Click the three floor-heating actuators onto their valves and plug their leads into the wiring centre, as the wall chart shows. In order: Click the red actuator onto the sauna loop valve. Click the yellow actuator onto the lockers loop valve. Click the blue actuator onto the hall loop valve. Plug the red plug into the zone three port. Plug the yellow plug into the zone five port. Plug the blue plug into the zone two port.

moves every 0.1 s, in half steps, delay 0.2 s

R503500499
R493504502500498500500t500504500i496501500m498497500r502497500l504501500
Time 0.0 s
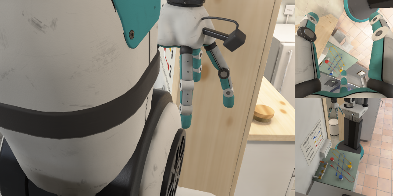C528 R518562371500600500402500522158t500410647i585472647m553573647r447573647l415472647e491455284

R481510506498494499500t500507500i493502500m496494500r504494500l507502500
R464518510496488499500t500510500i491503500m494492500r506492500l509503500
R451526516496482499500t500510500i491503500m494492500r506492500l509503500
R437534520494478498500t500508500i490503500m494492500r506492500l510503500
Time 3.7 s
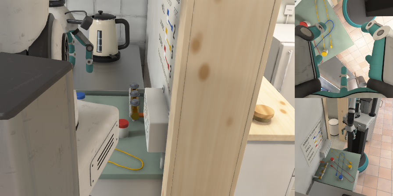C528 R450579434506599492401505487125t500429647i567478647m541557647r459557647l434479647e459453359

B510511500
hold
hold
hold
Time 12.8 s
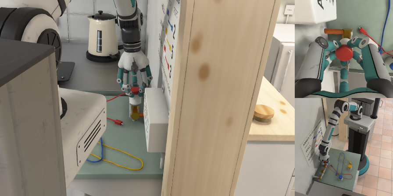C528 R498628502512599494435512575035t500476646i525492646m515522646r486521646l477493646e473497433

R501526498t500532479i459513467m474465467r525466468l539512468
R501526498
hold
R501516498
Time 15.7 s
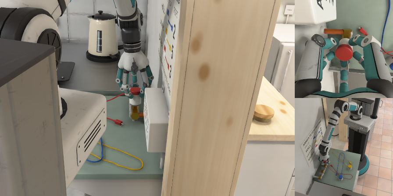C528 R498627502511599494435512575049t500467647i531490647m519526647r481526646l470490646e473496432

R491440495500496500500t500497500
R456458486499484504500
R417486476497474508500l499500500
R394508470499466508500
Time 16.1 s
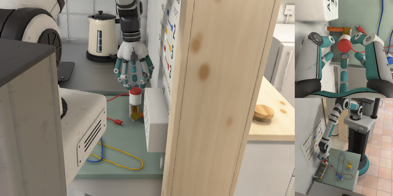C528 R494617501511599495431511571059t500462647i536488647m522530647r478530646l465488646e471489428

R386518469499462508500
R384524467499462508500
R384524467499462508500
R384526467501460509500
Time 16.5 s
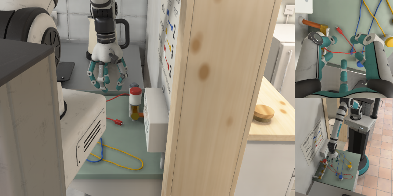C528 R469621495507600496413508550060t500462647i536488647m522531647r478531646l464488646e460485426

R386526467502460507500
R396524469502462507500
R406524472502466507500
R425526477502474505500
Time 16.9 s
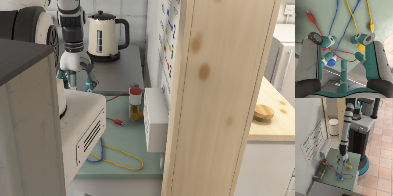C528 R444627488503600498402503522060t500462647i536488647m522531647r478531646l464488646e449484426

R443528481503480503500
R468528488503488503500
R491526495501496503500
R503516499
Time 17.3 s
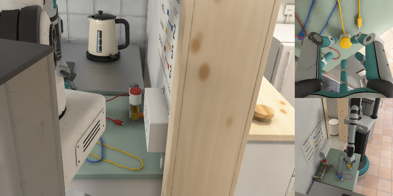C528 R431633484501600500400501506060t500462647i536488647m522531647r478531646l464488646e442487427

hold
hold
hold
R499514497
R499530497
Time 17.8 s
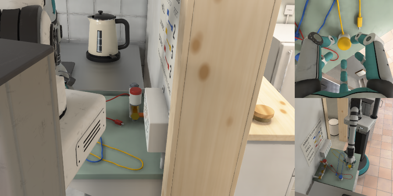C528 R431636484500600500400500506060t500462647i536488647m522531647r478531646l464488646e442488428

R499538497
R501536498
R501528496
R501516496
